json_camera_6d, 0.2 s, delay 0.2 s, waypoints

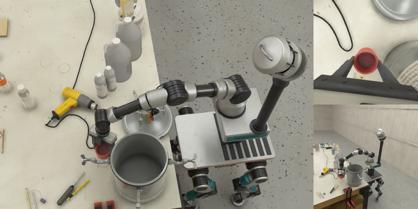R -271 234 2045, -8 62 78, 89 40 -22, 84. Camera 2845, 2 -52 -85
{"arm": {"position": [-0.271, 0.234, 2.045], "rotation": [0.451, -0.676, 0.583, 0.889, 0.401, -0.222], "gripper": 0.084}}

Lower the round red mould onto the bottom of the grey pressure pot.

{"arm": {"position": [-0.259, 0.177, 1.951], "rotation": [0.536, -0.633, 0.559, 0.839, 0.474, -0.267], "gripper": 0.083}}
